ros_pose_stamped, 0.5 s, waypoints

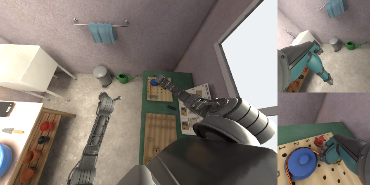R 388 -534 37, 9 14 -99, -18 -97 -15, 6, tips 15 34 124, 23 56 124, 6 56 124, -10 43 56. L 508 -4 281, 0 0 -100, -100 0 0, 96, tips 15 12 123, 21 -106 124, 4 -106 125, -13 -107 122. Base. Camera 202 -38 971, 27 -24 -93, -67 -74 0
right_pose: {position: {x: 0.3878, y: -0.5336, z: 0.0367}, orientation: {x: -0.992, y: 0.092, z: -0.036, w: 0.072}}
right_gripper: {position: 0.0063}
right_thumb: {thumb_x: 0.0152, thumb_y: 0.0345, thumb_z: 0.1242}
right_index: {index_x: 0.0231, index_y: 0.0557, index_z: 0.1244}
right_middle: {middle_x: 0.0058, middle_y: 0.0558, middle_z: 0.1240}
right_ring: {ring_x: -0.0099, ring_y: 0.0430, ring_z: 0.0558}
left_pose: {position: {x: 0.5079, y: -0.0040, z: 0.2806}, orientation: {x: 0.707, y: -0.707, z: 0.000, w: 0.000}}
left_gripper: {position: 0.0960}
left_thumb: {thumb_x: 0.0150, thumb_y: 0.0120, thumb_z: 0.1231}
left_index: {index_x: 0.0211, index_y: -0.1056, index_z: 0.1242}
left_middle: {middle_x: 0.0040, middle_y: -0.1062, middle_z: 0.1253}
left_ring: {ring_x: -0.0126, ring_y: -0.1069, ring_z: 0.1215}
base: {forward: 0.0000, left: 0.0000, turn_left: 0.000}

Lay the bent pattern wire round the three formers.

right_pose: {position: {x: 0.3871, y: -0.5329, z: 0.0377}, orientation: {x: -0.992, y: 0.093, z: -0.036, w: 0.072}}
right_gripper: {position: 0.0160}
right_thumb: {thumb_x: 0.0151, thumb_y: 0.0285, thumb_z: 0.1241}
right_index: {index_x: 0.0232, index_y: 0.0619, index_z: 0.1246}
right_middle: {middle_x: 0.0060, middle_y: 0.0621, middle_z: 0.1244}
right_ring: {ring_x: -0.0099, ring_y: 0.0425, ring_z: 0.0569}
left_pose: {position: {x: 0.5079, y: -0.0038, z: 0.2806}, orientation: {x: 0.707, y: -0.707, z: 0.000, w: 0.000}}
base: {forward: -0.0001, left: 0.0000, turn_left: 0.000}
